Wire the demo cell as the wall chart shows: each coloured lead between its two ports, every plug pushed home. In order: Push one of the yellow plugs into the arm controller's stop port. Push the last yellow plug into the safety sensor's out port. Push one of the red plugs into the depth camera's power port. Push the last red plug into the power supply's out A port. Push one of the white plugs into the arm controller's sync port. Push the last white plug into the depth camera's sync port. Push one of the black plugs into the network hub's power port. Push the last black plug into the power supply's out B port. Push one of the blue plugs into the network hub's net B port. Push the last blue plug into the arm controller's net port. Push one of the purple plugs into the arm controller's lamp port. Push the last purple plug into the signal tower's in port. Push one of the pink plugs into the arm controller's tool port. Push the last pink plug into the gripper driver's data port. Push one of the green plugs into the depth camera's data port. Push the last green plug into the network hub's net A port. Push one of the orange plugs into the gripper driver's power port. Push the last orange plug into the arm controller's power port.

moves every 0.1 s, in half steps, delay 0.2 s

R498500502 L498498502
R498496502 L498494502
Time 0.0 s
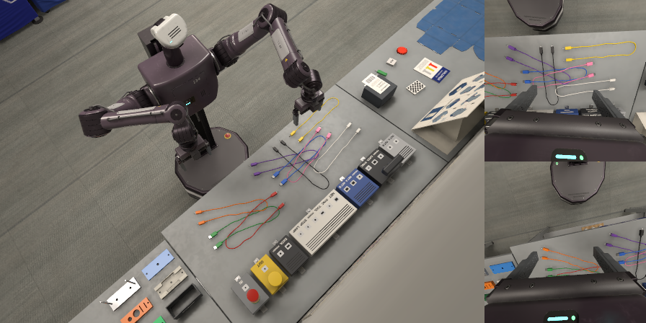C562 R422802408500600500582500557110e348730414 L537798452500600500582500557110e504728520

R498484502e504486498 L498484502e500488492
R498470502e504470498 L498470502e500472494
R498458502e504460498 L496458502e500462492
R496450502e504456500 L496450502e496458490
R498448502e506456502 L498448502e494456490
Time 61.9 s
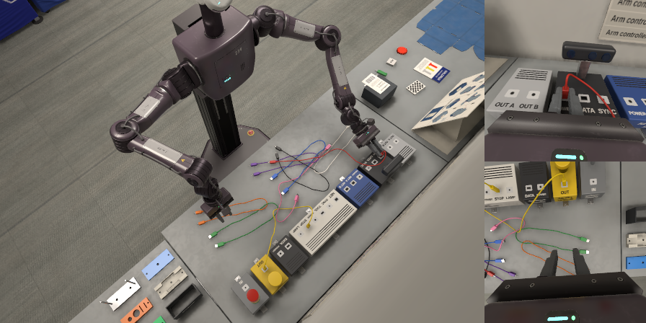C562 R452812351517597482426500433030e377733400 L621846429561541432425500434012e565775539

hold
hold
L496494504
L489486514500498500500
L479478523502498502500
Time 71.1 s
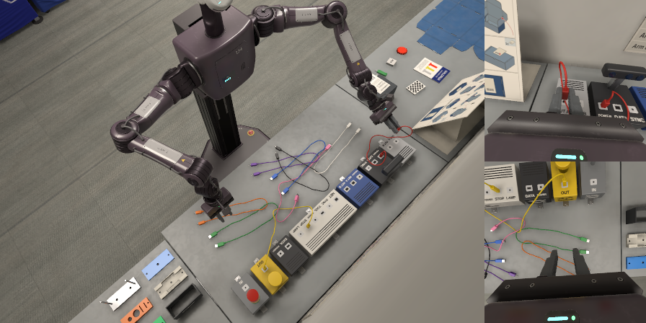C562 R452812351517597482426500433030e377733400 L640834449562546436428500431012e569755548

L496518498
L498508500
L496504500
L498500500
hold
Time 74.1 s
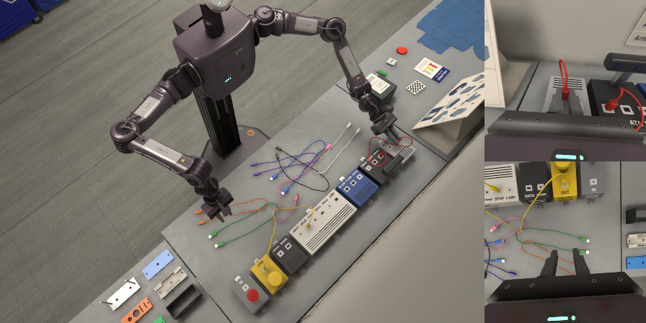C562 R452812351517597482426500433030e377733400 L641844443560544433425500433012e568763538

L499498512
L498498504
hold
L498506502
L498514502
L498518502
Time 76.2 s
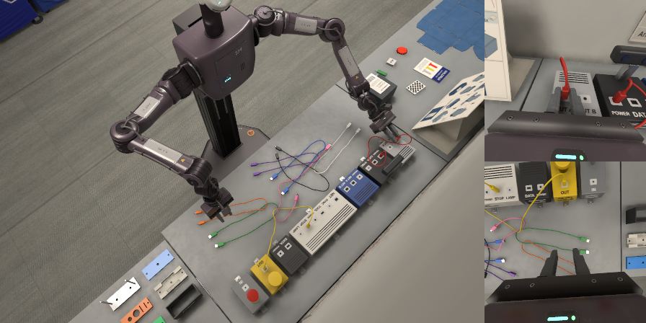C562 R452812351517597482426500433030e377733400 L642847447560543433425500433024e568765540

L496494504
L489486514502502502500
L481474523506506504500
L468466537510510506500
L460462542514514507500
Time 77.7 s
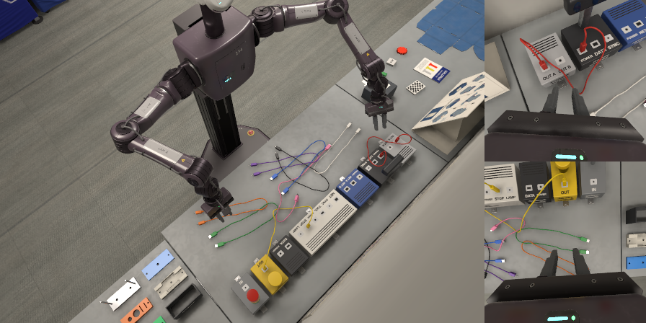C562 R452812351517597482426500433030e377734400 L623842460515585450402508484026e569747549

L469510515538532500500e497500430
L471508513536532498500e493500428
L471508513538532496500e493500424
L471508513538532492500e491504428
L471508513537532490500e487506433
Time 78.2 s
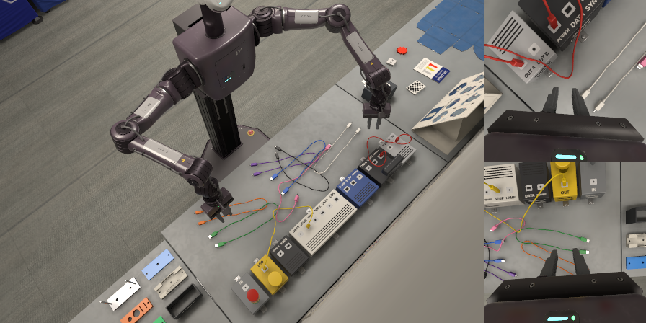C562 R452812351517597482426500433030e377734400 L616844464504598481402508517026e570744533

L473508515537532490500e485506433
L473510515537532488500e483510435
L471510515537532486500e483512439
L471510515535532486500
L475510513531530487500
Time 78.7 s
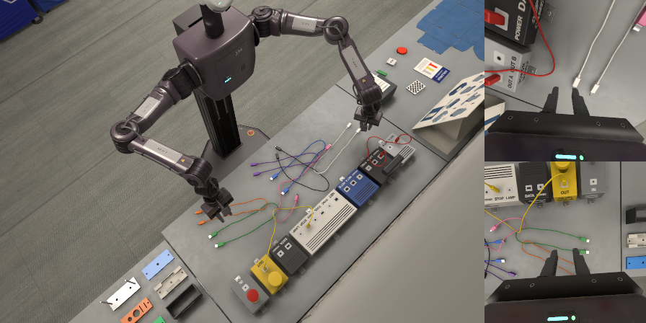C562 R452812350517597482426500433030e377734400 L608847467514598513413506549026e566745517

L482506509522522491500
L488504507514512495500
L494504508506506496500
L498504506502502498500
L500502504
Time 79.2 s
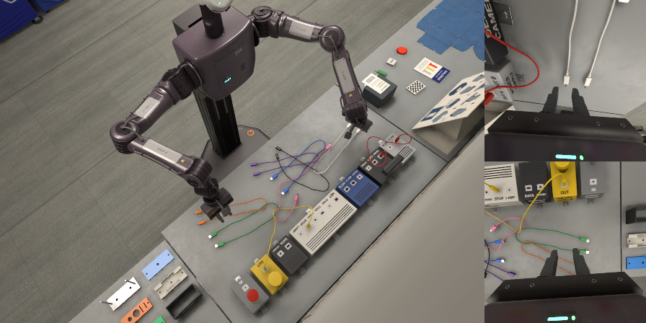C562 R452812350517597482426500433030e377734400 L603849469527591530426501567026e562746507

hold
hold
L500506502
L500514502
L500524504500498502500
L500532504
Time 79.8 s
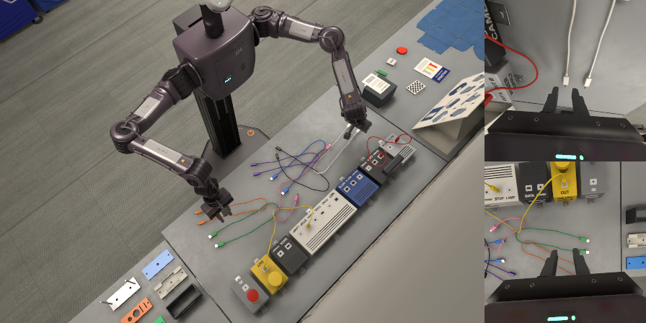C562 R452812350517597482426500433030e377734400 L603851469528591530426501567026e562747506

L500534504
L500530506
L502520504500498500500
L500512504
hold
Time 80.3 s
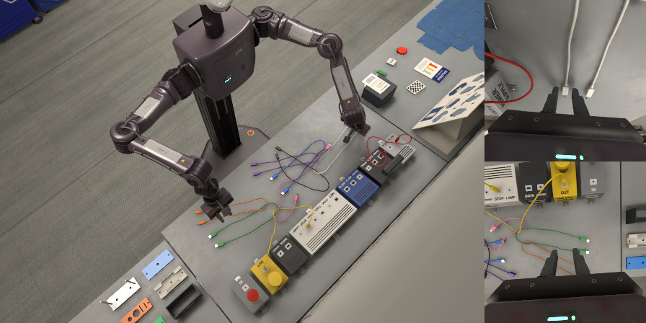C562 R452812350517597482426500433030e377734400 L603859469527591531425500566026e560753504

hold
hold
L500498502498500500474
hold
hold
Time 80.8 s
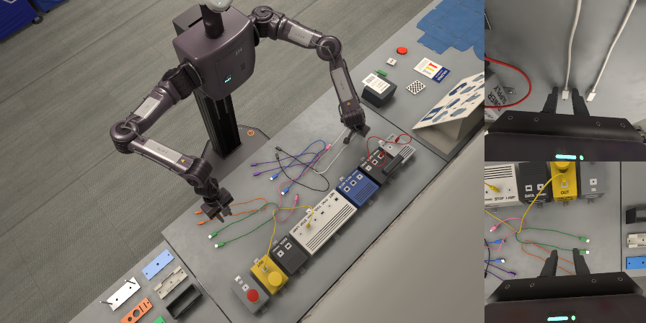C562 R452812350517597482426500433030e377734400 L604860469526591531425500566026e560754503

hold
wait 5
L500500504
L500500506
hold
hold
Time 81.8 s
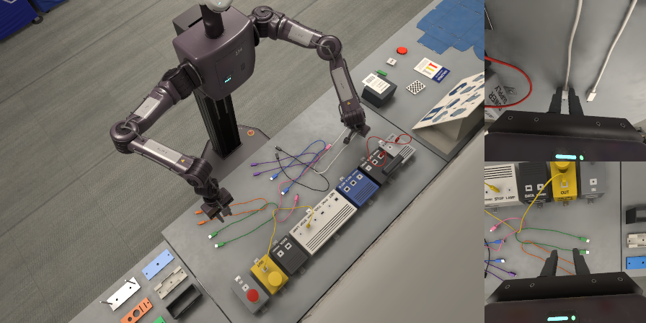C562 R452812350517597482426500433030e377734400 L604860469526592530425500566012e560754503

hold
L500480504496500504500
L498458502492500508500
L484430493488498509500
L467412482485496511500
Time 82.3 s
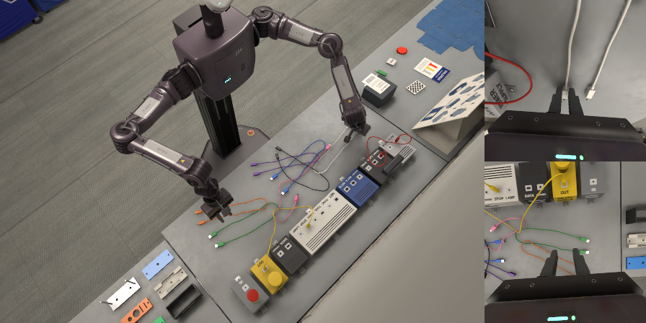C562 R452812350517597482426500433030e377734400 L604858469525593528425500566012e561753505

L451404468485496513500
L438404457485496513500
L432404453485498511500e494440506
L430402453487498511500e488438499
L432400455487496511500e484438499
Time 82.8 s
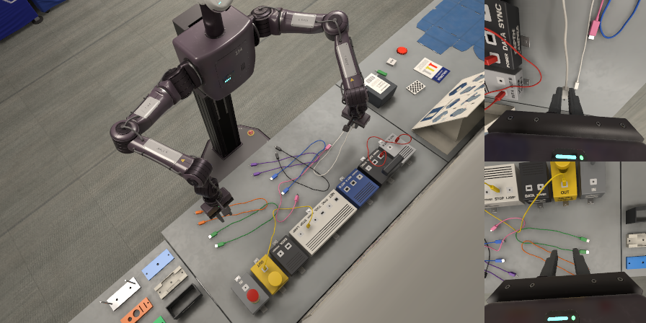C562 R452812351517597482426500433030e377734400 L592833461514598516423501564012e565738516

L436400459485496513500e484440503
L444398463483496513500e482438509
L449396468483496513500e477438513
L453392472481498515500e479444519
L459390474479498515500e485458525
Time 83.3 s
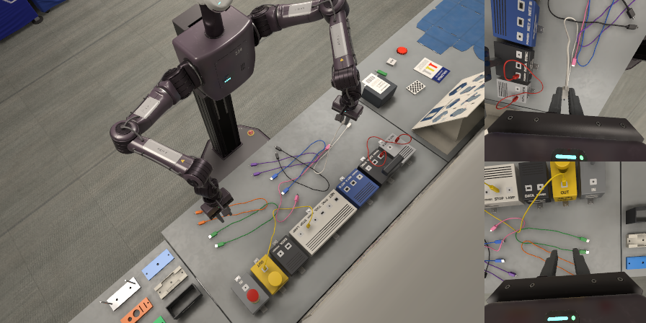C562 R452812350517597482426500433030e377733400 L575806449503600502421501561012e561720519

L467386480479498517500e483458529
L473384485479498517500e483460531
L476380489477498517500e488470534
L482380493475498519500e486472535
L490376498473498519500e482470537
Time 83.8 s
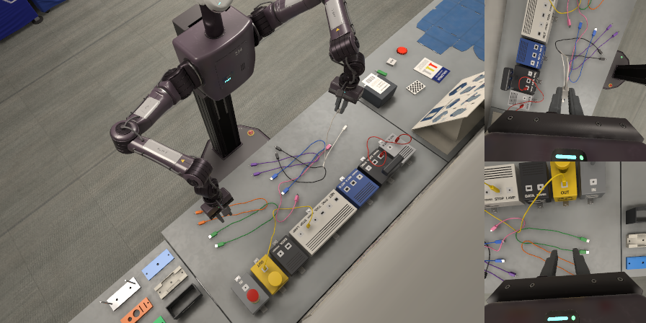C562 R452812350517597482426500433030e377734400 L565774442489598482419501559012e557706528

L494374502473498519500e486478533
L498372506473498519500e491486528
L504372508471498521500e489486524
L504372508471498521500e483480521
L504370508471498519500e483482515
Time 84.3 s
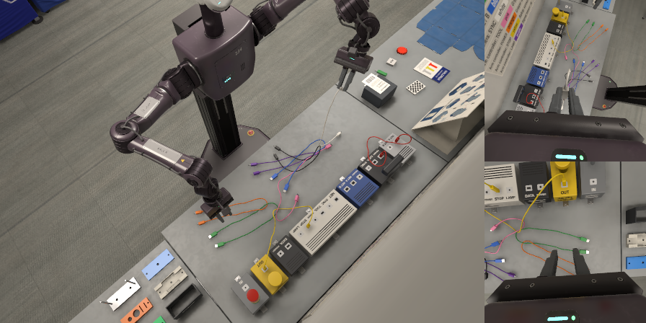C562 R452812350517597482426500433030e377733400 L563739442472587458418501557012e553699540

L504370510471498519500
L504372510471500521500
L504374508471500521500
L504376508471498519500
L504380510471498519500
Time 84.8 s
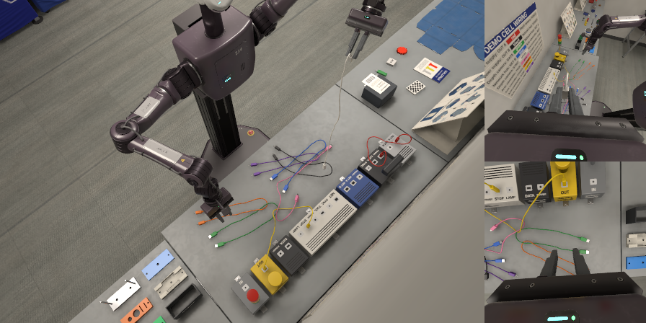C562 R452812351517597482426500433030e377734400 L564703444458565437417501556012e549695544

L503390512473498517500
L502418508479498513500
L500448506488500509500
L500478504494500504500
L500494502
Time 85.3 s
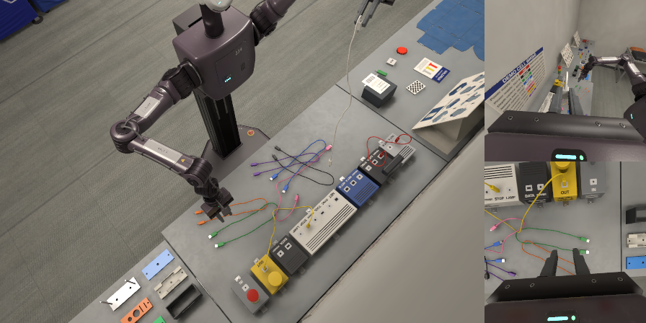C562 R452812351517597482426500433030e377734400 L565676445451543424416500554012e547693543

hold
hold
hold
hold
hold
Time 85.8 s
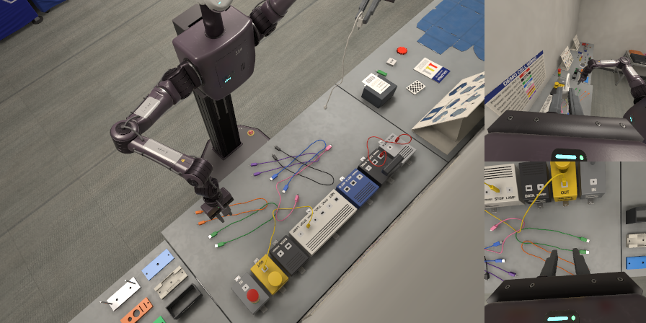C562 R452812350517597482426500433030e377734400 L565674445451541423416501554012e547693542

hold
hold
hold
hold
hold
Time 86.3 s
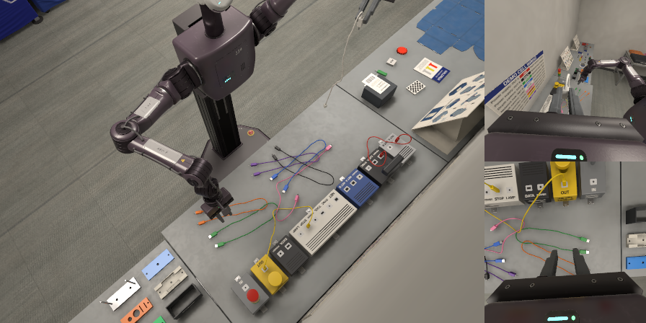C562 R452812350517597482426500433030e377734400 L565674445451541423416501554012e547693542

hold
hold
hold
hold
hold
